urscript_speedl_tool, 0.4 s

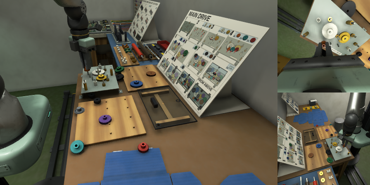R -228 287 686, 0 100 0, 78 0 -63, 12. Base. Camera 362, -1 53 85, 100 2 0

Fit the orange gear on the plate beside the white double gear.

speedl(in_tool([0.000, 0.000, 0.041, 0.00, 0.00, 0.00]), a=5)
rq_move(233)
set_base([0.000, 0.000, 0.000])
